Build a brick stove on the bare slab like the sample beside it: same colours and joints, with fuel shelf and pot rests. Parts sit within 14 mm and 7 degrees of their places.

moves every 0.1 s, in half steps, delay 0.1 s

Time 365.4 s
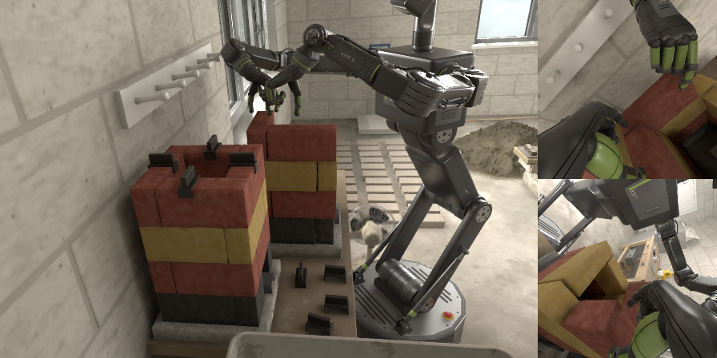C526 R487587569492585449599499483044t515506625i514587626m506543574r490540566l479540559e517567643 L505579530498600494597501477043t515494625i515413626m506457574r490460566l479461560e584561482

R504478501 L592504449503516497500
L592506449504516498500
R501496501 L592504449504516498500
L593504450503516497500
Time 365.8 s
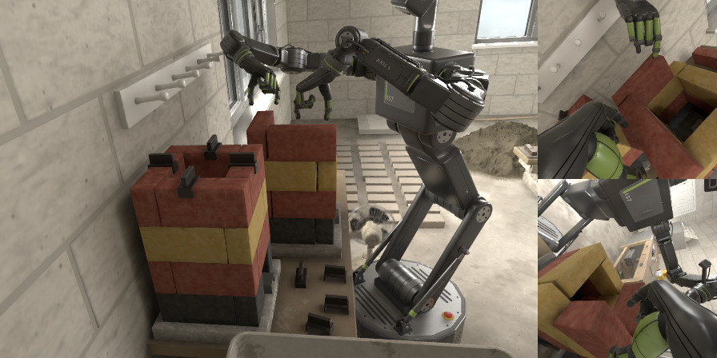C526 R487582569492585449599499483044t515506625i514587626m506543574r490540566l479539559e517564641 L525581518498600497594501466043t515494625i515413626m506457574r490460566l479461560e602567469

L593504450503516497500
L592504449503514497500
L592506449503514497500e601508482
L590506450504516498500
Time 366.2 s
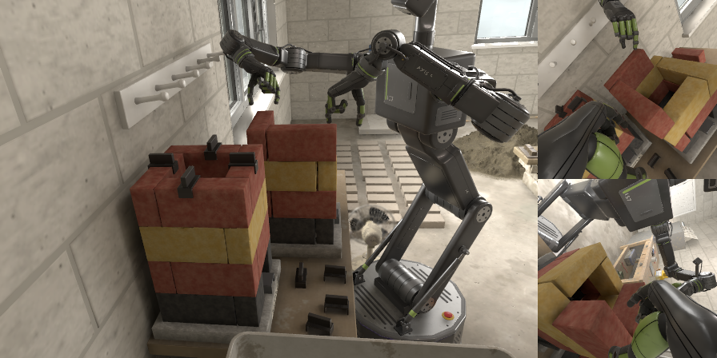C526 R487582569492585449599499483044t515506625i514587626m506543574r490540566l479539559e517564641 L545582507499600499589500455043t515494625i515413626m506457574r490460566l479461560e622571462

L589504451503514500500
L585504453501510499500
L569502464500506497500
L550500476
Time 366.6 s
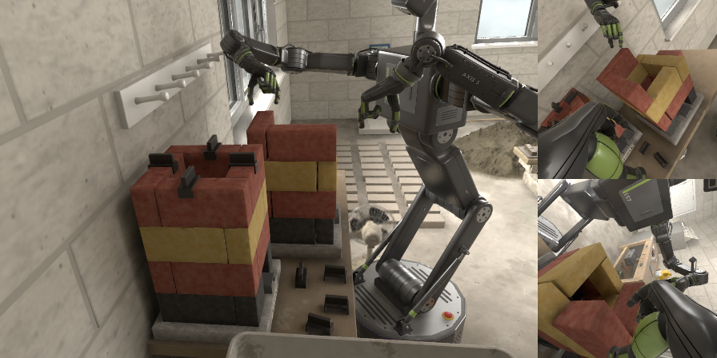C526 R487582568492585449599499483044t515506625i514587626m506543574r490540566l479539559e517564641 L564584496499600501585501447043t515494625i515413626m506457574r490460566l479461560e646573461

L526500486
hold
L501498501
hold
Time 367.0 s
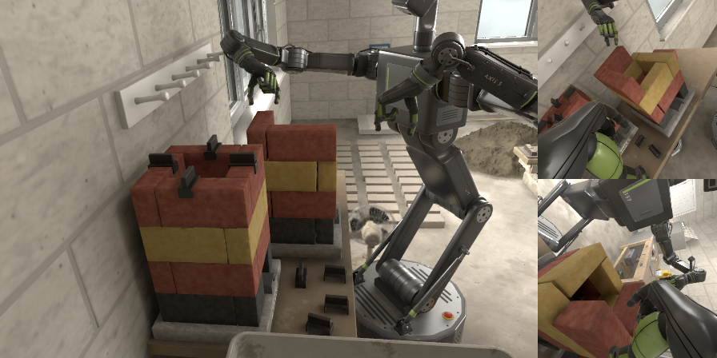C526 R487582569492585449599499483044t515506625i514587626m506543574r490540566l479539559e517564640 L571584492500600501584501446043t515494625i515413626m506457574r490460566l479461560e653572463

hold
hold
L502498504
R503498506 L500498508
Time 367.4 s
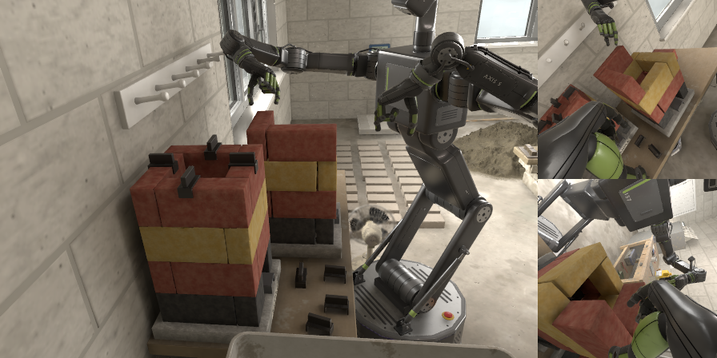C526 R487582568492585449599499483044t515506625i514587626m506543574r490540566l479539559e517564641 L571584492500600501584500446043t515494625i515413626m506457574r490460566l479461560e653572463

hold
hold
hold
B499500499
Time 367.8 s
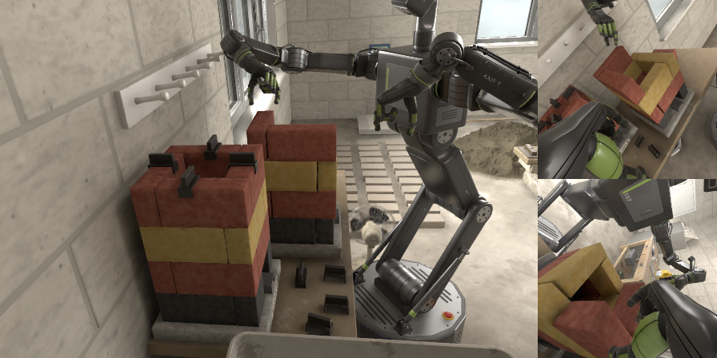C526 R487582569492585449599499483044t515506625i514587626m506543574r490540566l479539559e517564641 L571584492500600501584500446043t515494625i515413626m506457574r490460566l479461560e653572462

B495500491
B488499475
B479499458
B472499445
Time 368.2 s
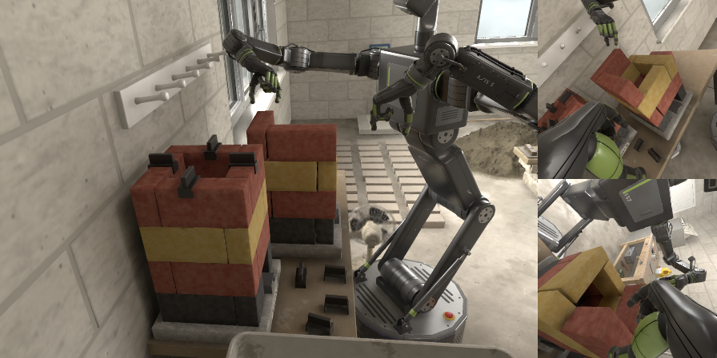C526 R489582576490586450598499478044t515506625i514587626m506543574r490540566l479539559e521564646 L569585496500600501581500441043t515494625i515413626m506457574r490460566l479461560e651572463

B467499437
B466499435
B468499438
B472499446
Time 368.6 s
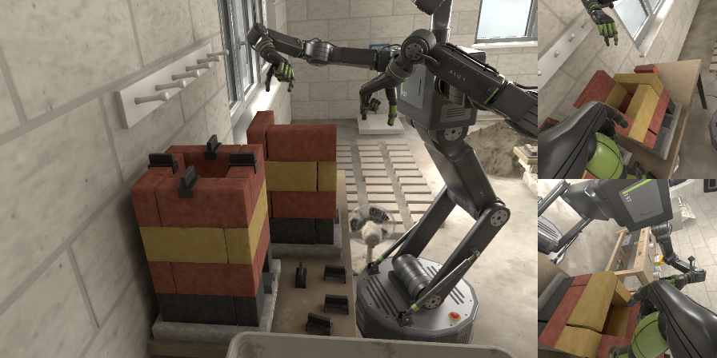C526 R502582609480585452592499460044t515506625i514587626m506543574r490540566l479539559e544564670 L566584515500600500568500427043t515494625i515413626m506457574r490460566l479461560e639572465

B479500458
B488500475
B496500491
hold
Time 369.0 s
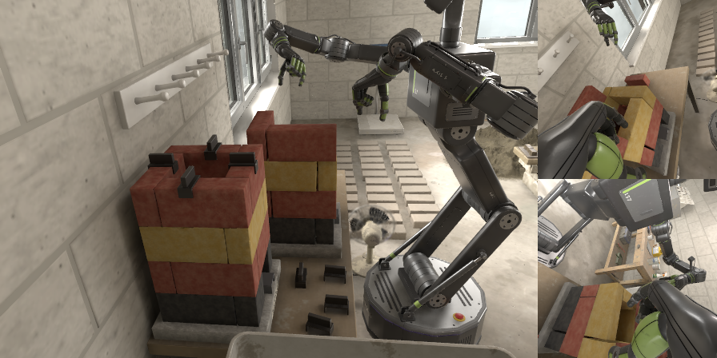C526 R512582625475585454587499450044t515506625i515587626m506543574r490540566l479539559e563564682 L564584525500600501560500420043t515494625i515413626m506457574r490460566l479461560e630573468

hold
hold
hold
hold
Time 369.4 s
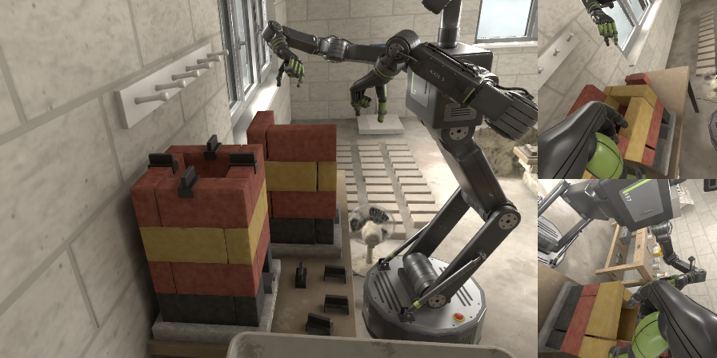C526 R510582624475586455587499451044t515506625i515587626m506543574r490540566l479539559e563564682 L563584524501600501560500420043t515494625i515413626m506457574r490460566l479461560e630573468

hold
hold
hold
R497518500500502500500
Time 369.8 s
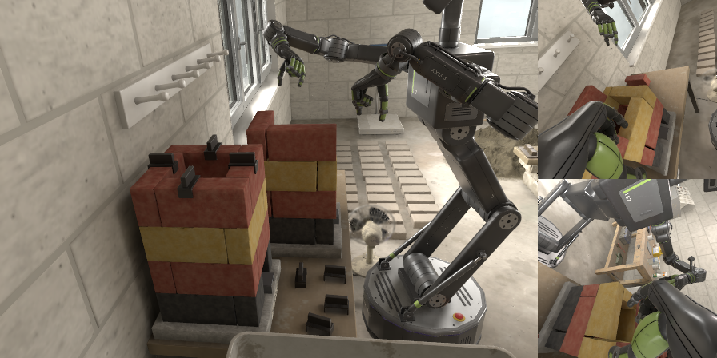C526 R511582625475585454587499451044t515506625i515587626m506543574r490540566l479539559e564564682 L564584524500600501560500420043t515494625i515413626m506457574r490460566l479461560e631572468

R493540496499508501500t501505500i501495500m500500499r500500499
R487562493499518501500t500501500i500499500m500500501r499500500
R486576492499528501500t500505500i500495500m500500499r500500499
R484582491496534502500t500499500i500501500m500500501r500500501e514550538
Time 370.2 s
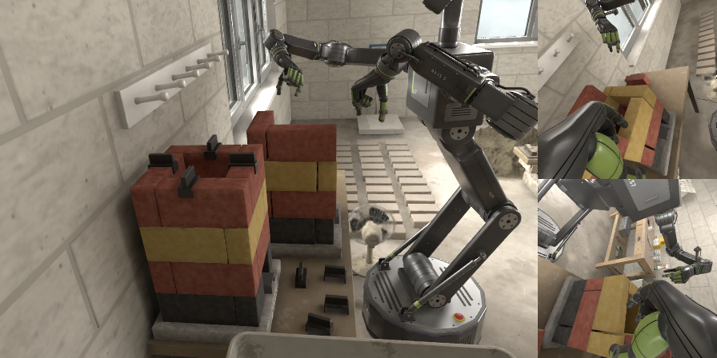C526 R508593623470585457582500442040t515509625i515585626m506543574r490540566l479539559e564569685 L564584524500600501560500420043t515494625i515413626m506457574r490460566l479461560e631572468

R484578488496536502500i500501500e517544535
R484578488497536503500e518544530
R484578488497536503500e518544525
R483578489497538503500e518542522
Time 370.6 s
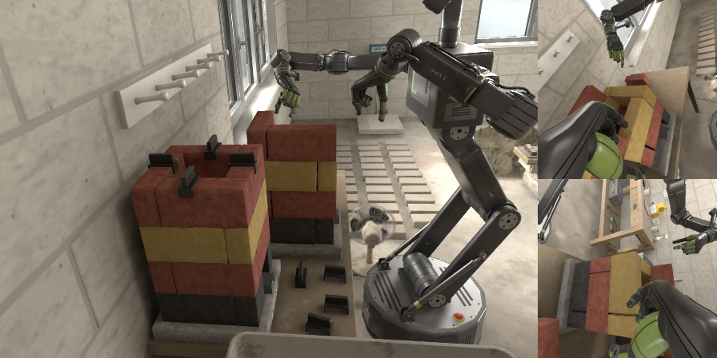C526 R504611621458584465563500423041t515508625i515585626m506543575r490540566l479539559e567580692 L564584524500600501560500420043t515494625i515413626m506457574r490460566l479461560e631572468

R483576489497538503500e516536518
R484578488497536503500e510534510
R483578486499536504500e507528504 L503496503
R481580488499538504500
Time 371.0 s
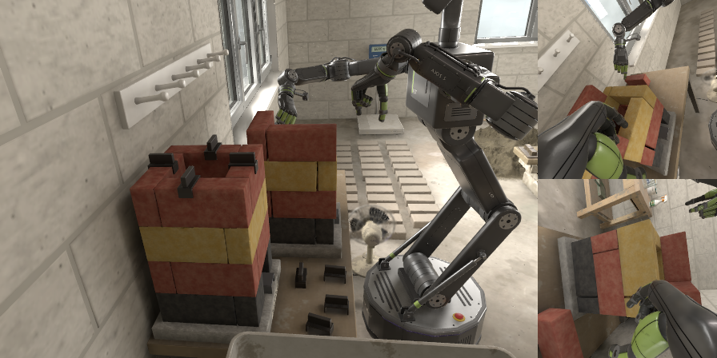C526 R499629618448582477539499408041t515508625i515585626m506543575r490540566l479539559e570588696 L564584524500600501560500420043t515494625i515413626m506457574r490460566l479461560e631573468

R483578486499538504500
R483580486499536504500
R483582486499536504500
R483586486500528503500
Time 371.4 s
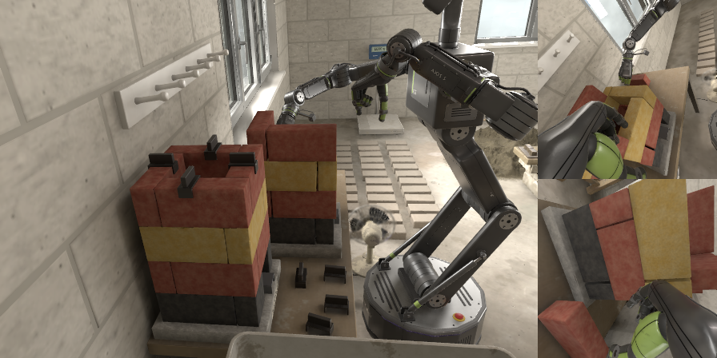C526 R494647616441581493512500401041t515508625i515585626m506543575r490540566l479539559e571594695 L564584524500600501560500420043t515494625i515413626m506457574r490460566l479461560e630573468

R481586488500520503500
R487572493e494530465
R494550497
R499524501
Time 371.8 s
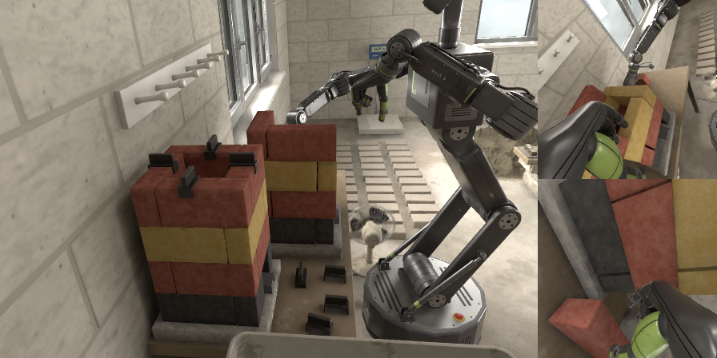C526 R491664614440580500500500400041t515508625i515585626m506543575r490540566l479539559e570601688 L564584524500600501560500420043t515494625i515413626m506457574r490460566l479461560e631573468

hold
hold
hold
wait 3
R500498500
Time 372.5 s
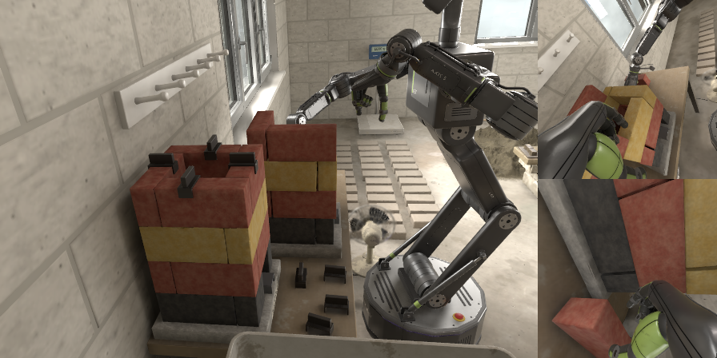C526 R491666614440580500500500400041t515508625i515585626m506543575r490540566l479539559e570602686 L564584524500600501560500420043t515494625i515413626m506457574r490460566l479461560e631572468

hold
hold
hold
R504510501
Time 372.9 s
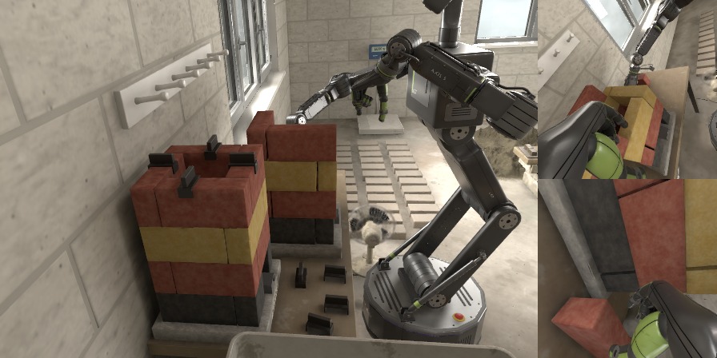C526 R490666613440580500500500400041t515508625i515585626m506543575r490540566l479539559e570603686 L564584524500600501560500420043t515494625i515413626m506457574r490460566l479461560e631572468

R507526501
R509540503499500499500
R506544503
R504540501
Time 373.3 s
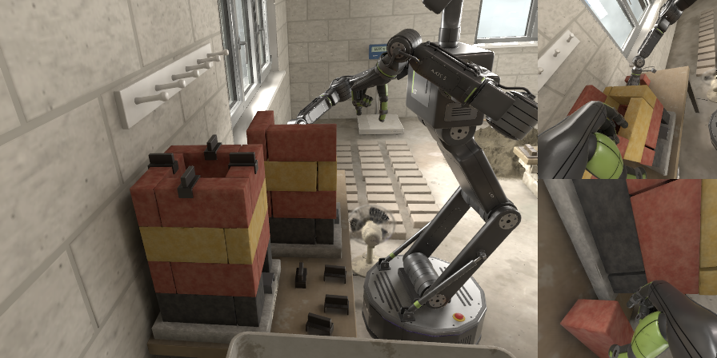C526 R491673613440580499501500400041t515508625i515585626m506543575r490540566l479539559e571606685 L564584524500600501560500420043t515494625i515413626m506457574r490460566l479461560e631572468

R503528503
R503512503
R503502503
hold
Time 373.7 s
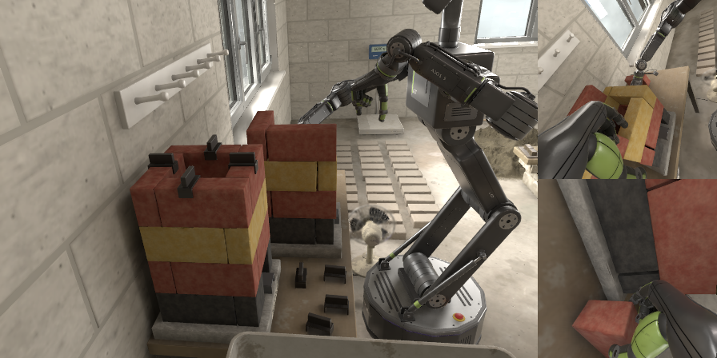C526 R491678613440580499501499400041t515508625i515585626m506543575r490540566l479539559e572611682 L564584524500600501560500420043t515494625i515413626m506457574r490460566l479461560e631572468

R501498501
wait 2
Rt500504500i500496500
hold
Ri500496500
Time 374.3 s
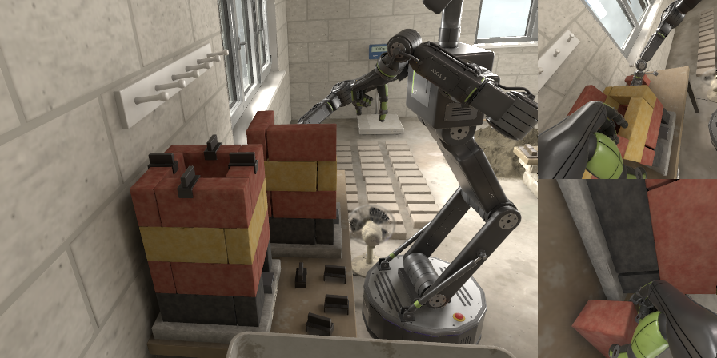C526 R491678613440580499501500400040t515509625i515585626m506543575r490540566l479539559e572611682 L564584524500600501560500420043t515494625i515413626m506457574r490460566l479461560e631572468

Rt500503500i500495500
Rt500503500i501500500
Rt500503500i500501500
Rt500504500
Rt500505499i500493499m500500499r500500499
Rt501516497i502481497m500500497r500500497l500501498
Rt502526494i503471494l501500497
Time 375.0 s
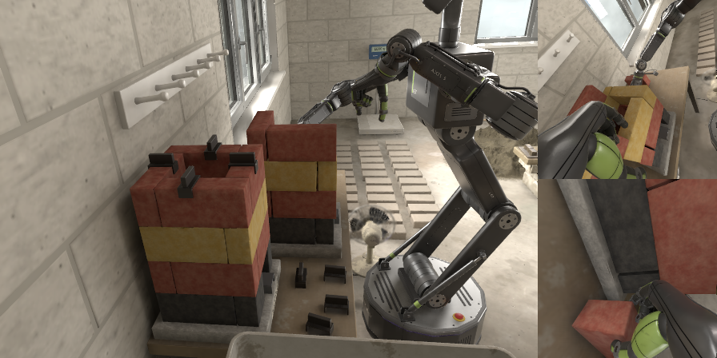C526 R491678613440580499501500400032t515515624i515581625m506544574r490540566l479539559e572611682 L564584524500600501560500420043t515494625i515413626m506457574r490460566l479461560e631572468

Rt502529493i503470493m500500497r500500497l501501497
R504492501t502530493i503469493m500500497r500500497l501501498
R506488503m500500497r500500497l501500498
R517484502m500500497r500500497l500500498
R534484504500498503500m500500497r500500497l500500498
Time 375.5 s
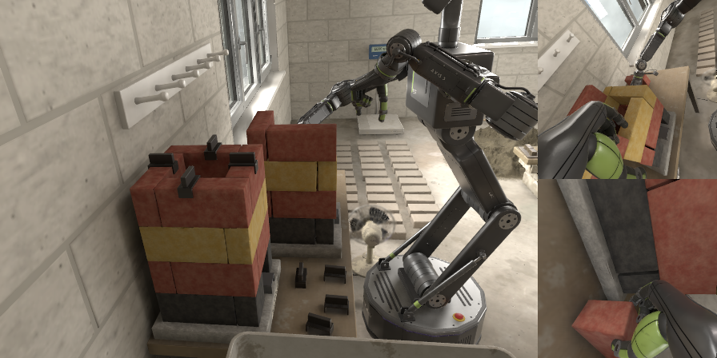C526 R491678613440580499501500400031t515516624i515580625m506544570r490540562l479540555e572610682 L564584524501600501560500420043t515494625i515413626m506457574r490460566l479461560e631572468

R555484508499494504500e510480545
R571484514499492504500t502531492m500500497r500501497l500501498
R576484521499490504500
R573484524499486507500m500500497l500501498
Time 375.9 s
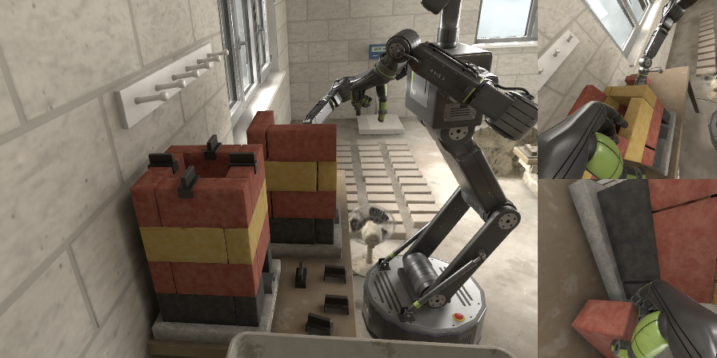C526 R501678616439579498504500400031t516516625i515579625m506544567r490540559l479540553e574607691 L564584524500600501560500420043t515494625i515413626m506457574r490460566l479461560e631572468

R570486530497486509500
R571482533497484509500m500501498r499501499l500501499
R571482536497484509500
R568484539499484507500
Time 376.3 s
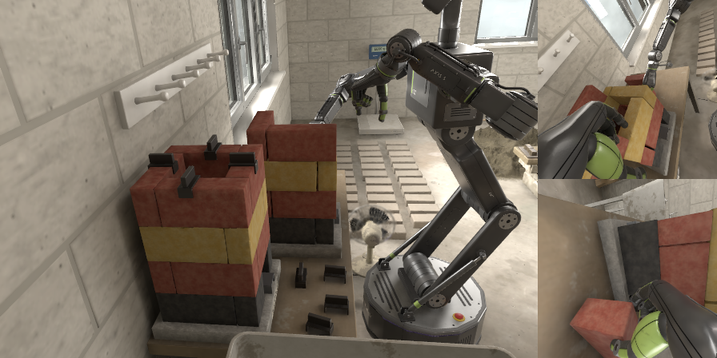C526 R516678622436576491515500401031t516516625i516579625m506544564r490541557l478541551e582606704 L564584524500600501560500420043t515494625i515413626m506457574r490460566l479461560e631573468

R565490542497484506500r500502499e538486544
R562490544497484506500
R564490546497484506500
R563488547497486506500
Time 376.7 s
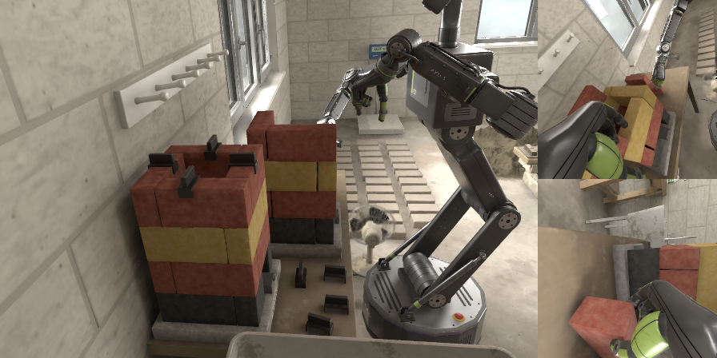C526 R529677630434573482527500404031t517516625i516579626m506545563r490543556l478542551e592603714 L564584524501600501560500420043t515494625i515413626m506457574r490460566l479461560e631572468

R561490549499486504500
R561492549499486504500
R560492550499486504500
R560494550500486503500
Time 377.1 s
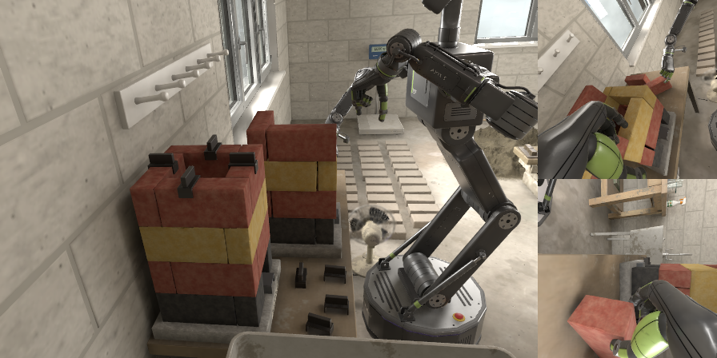C526 R540676639435571475536500407031t517515625i516579626m506545563r490543556l478542551e608605723 L564584524500600501560500420043t515494625i515413626m506457574r490460566l479461560e631572468

R556494549500488503500
R553494546499490501500
R542496537499492501500
R531500526500494500500
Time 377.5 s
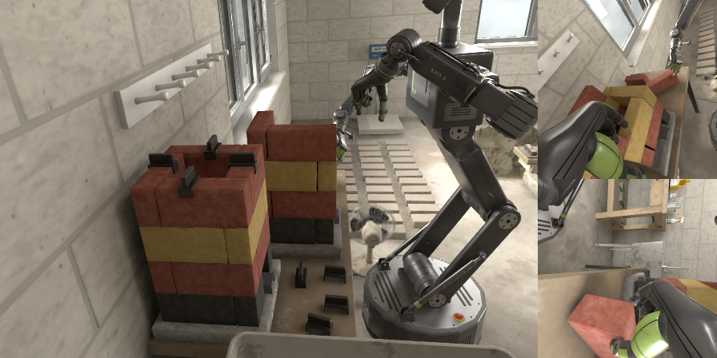C526 R553676650436570467545500411031t517515625i516579626m506545563r490543556l478542551e619602728 L564584525500600501560500420043t515494625i515413626m506457574r490460566l479461560e631572468

R517502514
R509498505
hold
hold
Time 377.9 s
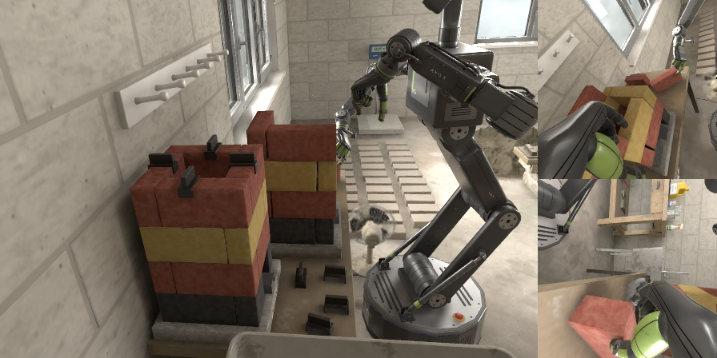C526 R557678653437570466548500412031t517516625i516579626m506545563r490543556l478542551e622601729 L564584525500600501560500420043t515494625i515413626m506457574r490460566l479461560e631572468

Rt499531492 L499506518t500501500i500499500
L494516541t500496500i500504500
L490526567497502503500t500499500i500501500
L487534584497502506500t500495500i500505500l500500499
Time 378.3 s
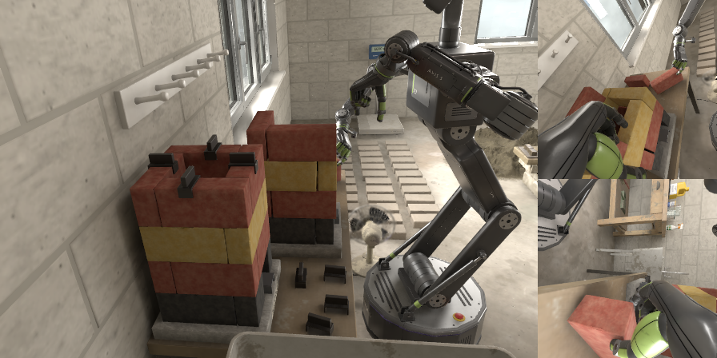C526 R558677653437570466548500412031t517516625i516579625m506545563r490543556l478542551e622601730 L563585527500600501560500420044t515494625i515413626m506457574r490460566l479461560e628573469

L486540594496502507500t500501500i500499500l500499500
L487540597495504509500t500501500
L487540597493504510500l500500501
L487540597493504510500e415508538
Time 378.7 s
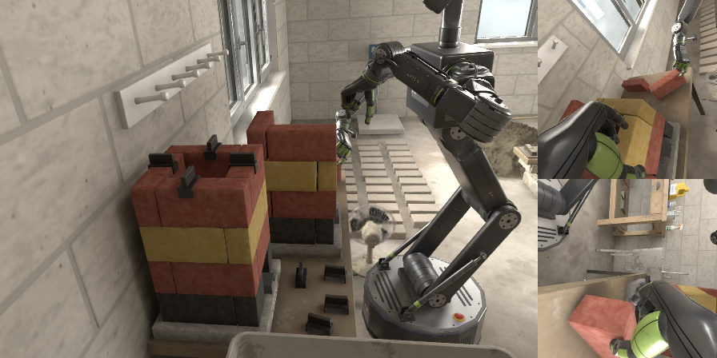C526 R558677654438570465548500412031t517516625i516579625m506545563r490543556l478542551e622601730 L559594549495600497558500419040t515492625i515415626m506457574r490460566l479461559e613575473

L488542598493504510500
L488540598495504512500
L488540595495504512500
R499494499 L486542594493504510500
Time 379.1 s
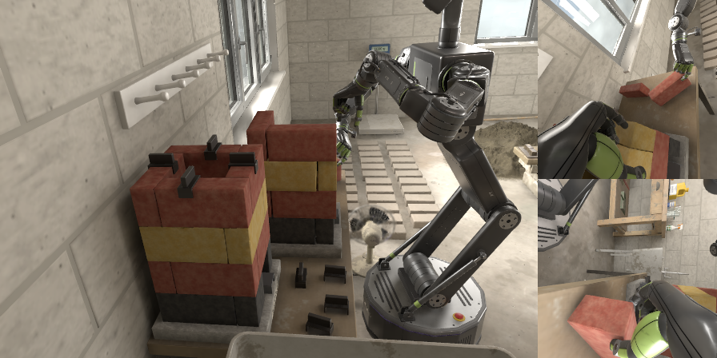C526 R558677654438570465548500412031t517516625i516579626m506545563r490543556l478542551e622601730 L555604570488599491556500417042t515493625i515414626m506457574r490460566l478461560e594578484

L485544593493504510500
Rt498531492 L483544591495504512500
L481548588495504512500
L478552586495504512500
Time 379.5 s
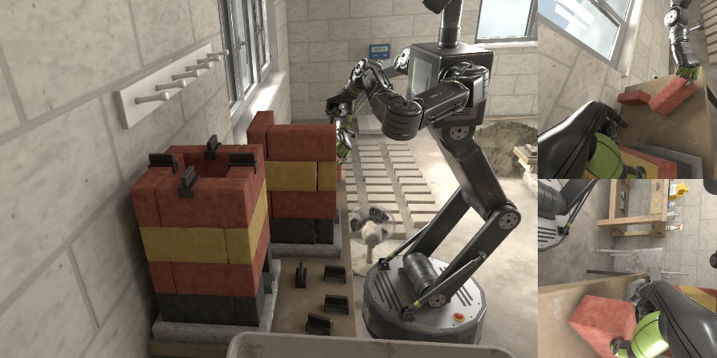C526 R558677654438570465548499412031t517516625i516579626m506545563r490543556l478542551e622601730 L551613591480597487554499416042t515493625i515414626m506457574r490460566l478461560e577582502

L473556582495504512500e463526583
L469560578495504512500e472526580
L466564572495504512500e479528576
L463568566495504512500
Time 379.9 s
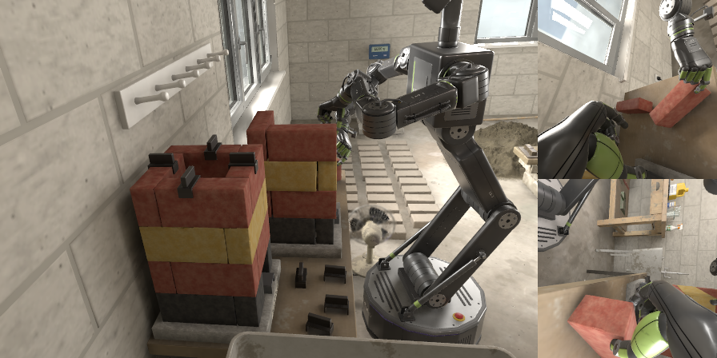C526 R558677654438570465548499412031t517516625i516579625m506545563r490543556l478542551e622600730 L545626610472595483551500414042t515493625i515414626m506457574r490460566l478461560e568588521

L458570560495504512500
L455574554495504512500
L452578548495504512500
L452580546497502509500
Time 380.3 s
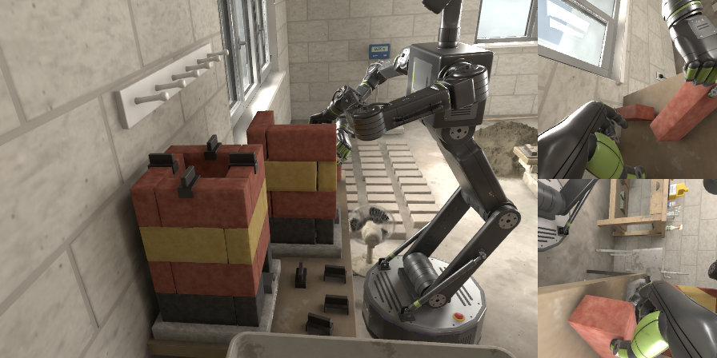C526 R558677654438570465548499412031t517516625i516579626m506545563r490543556l478542551e622601730 L535641625464591480549499413042t515493625i515414626m506457574r490460566l478461560e566596536

L458580540499502504500
L463580531500502503500
L475566518e511526535
L487548505
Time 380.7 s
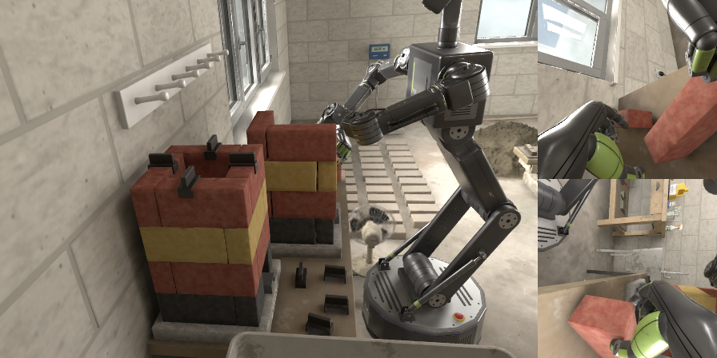C526 R558677654438570465548499412031t517516625i516579626m506545563r490543556l478542551e622600730 L526659635460589478547500412042t515493625i515414626m506457574r490460566l478461560e568604549

L494522497
hold
L501498496
hold
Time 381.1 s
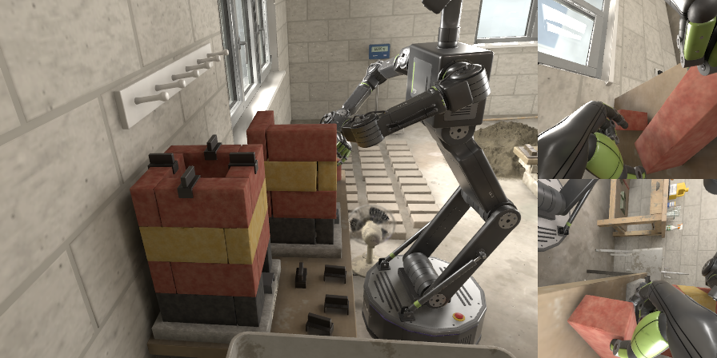C526 R558677654438570465548499412031t517516625i516579626m506545563r490543556l478542551e622600730 L524666636460589479547500412042t515493625i515414626m506457574r490460566l478461560e569607551

hold
hold
L500498494
L498498493
hold
